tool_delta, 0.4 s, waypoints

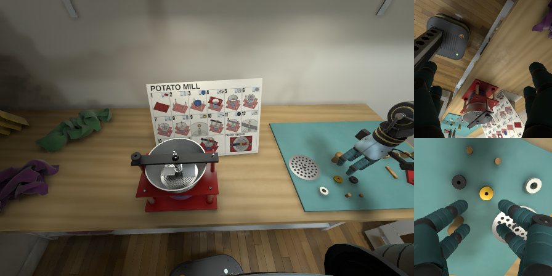R 488 473 288, -1 100 -1, -93 -2 -36, 37, tips 19 -26 131, 19 27 131, -19 26 131, -19 -26 131. L -498 248 38, 21 97 12, -51 0 86, 112, tips 19 66 131, 19 -66 131, -19 -66 131, -19 66 131. Base. Camera 1410, 0 76 65, 100 0 0

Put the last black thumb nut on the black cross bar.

R516454539502500508499t500500500i500501500m500500500r500500500 L499500500500500500500 B500500500
